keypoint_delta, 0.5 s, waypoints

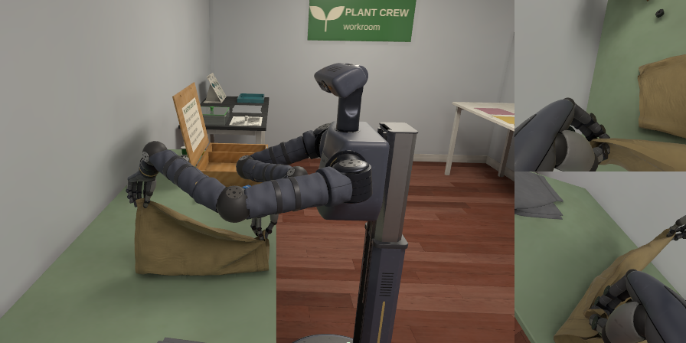R 32 650 1213, -7 100 -3, -94 -8 -33, 0, tips 17 42 122, 21 56 126, 5 52 125, -13 48 122, -28 49 109. L -358 550 1231, -12 99 -9, 53 -2 -85, 0, tips 15 -42 122, 21 -55 125, 4 -54 125, -13 -49 122, -28 -52 110. Base. Camera 1588, 1 33 94, 100 -2 0

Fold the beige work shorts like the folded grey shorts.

R499498510503501501503501501t501520491i499483493m500494497r500500500l501500500 L500498519500499499500499499t501495498i499507497m500503499r500500500l500499500 B500500500
